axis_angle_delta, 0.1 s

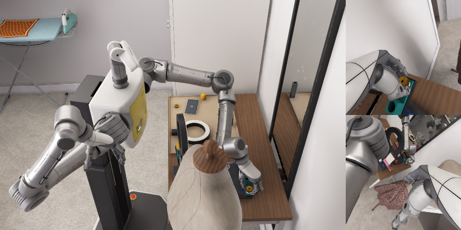R 130 -427 571, -3 -23 -97, 76 63 -17, 104, tips 9 -10 133, 25 112 135, 7 113 135, -11 113 131. L 657 -119 156, -2 -1 -100, -90 44 2, 29, tips 15 -29 134, 25 -70 135, 7 -78 135, -11 -44 63. Base. Camera 589 -1189 1515, -19 73 -65, 97 22 -4

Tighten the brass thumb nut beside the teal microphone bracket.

right position: 0.0 -0.1 -0.1; thumb: 0.0 0.0 0.0; index: 0.0 0.0 0.0; middle: 0.0 0.0 0.0; ring: 0.0 0.0 0.0
left position: 0.0 -0.2 -0.1; rotation: 0.03 0.00 1.00 26.0; gripper: 3.6; thumb: -0.1 0.3 0.0; index: 0.0 -0.6 0.1; middle: 0.1 0.0 0.0; ring: 0.0 0.1 0.5
base: 0.0 0.0 0.0
